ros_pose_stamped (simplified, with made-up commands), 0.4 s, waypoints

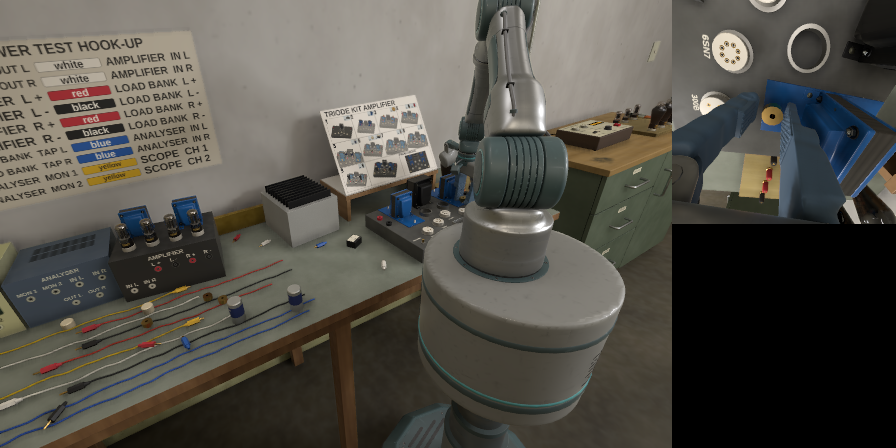R 317 -482 57, 6 -4 -100, 93 -35 7, 32. Base. Camera -122 610 589, 61 -62 -49, -74 -67 -7
pose: {position: {x: 0.3170, y: -0.4816, z: 0.0574}, orientation: {x: 0.821, y: 0.570, z: 0.016, w: 0.033}}
gripper: {position: 0.0321}
base: {forward: 0.0000, left: 0.0000, turn_left: 0.000}

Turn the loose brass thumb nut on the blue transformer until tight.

pose: {position: {x: 0.3159, y: -0.4696, z: 0.0570}, orientation: {x: 0.506, y: 0.862, z: 0.027, w: 0.021}}
